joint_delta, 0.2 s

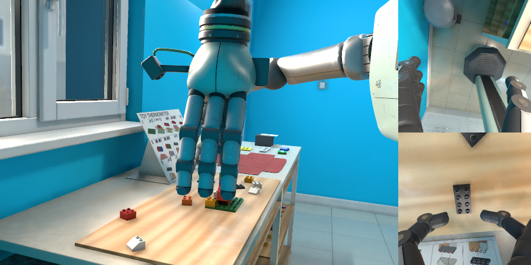R joints 84 43 -127 23 -66 35 -1, 572 -638 59, 1 0 -100, 17 99 0, 44, tips 0 -32 129, 23 102 129, 0 30 131, -23 103 129. L joints 139 58 -125 133 -80 23 -111, 395 289 280, 0 0 -100, 0 -100 0, 126, tips 0 76 145, 23 -74 147, 0 -74 147, -23 -74 147. Torso joints 741. Base. Camera 332 716 373, 20 -97 -12, -98 -20 5

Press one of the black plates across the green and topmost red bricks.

R455474451460561562535501t500500500i500500500m500500500r500500500 B500500500
